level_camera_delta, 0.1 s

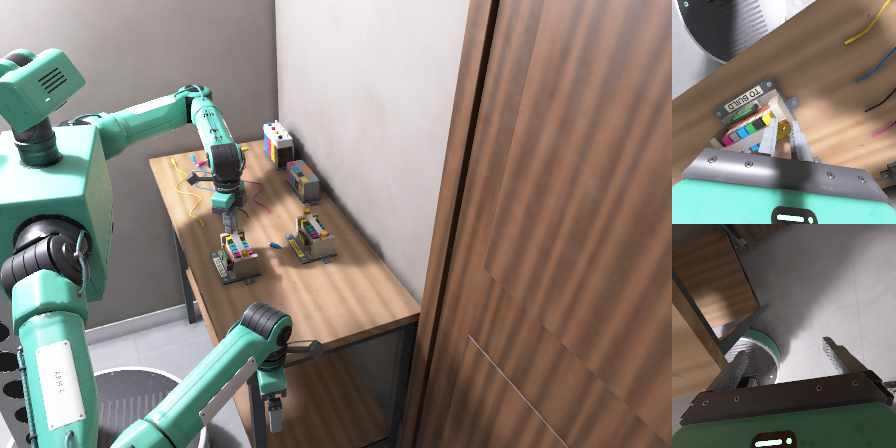R -102 929 715, 0 100 0, 26 0 -97, 110. L -256 876 1240, 1 100 0, 26 0 97, 18. Base. Camera 961, 2 57 82, 100 -3 0

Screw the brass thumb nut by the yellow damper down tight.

R500500500500500500500 L500500500499439501510 B500500500
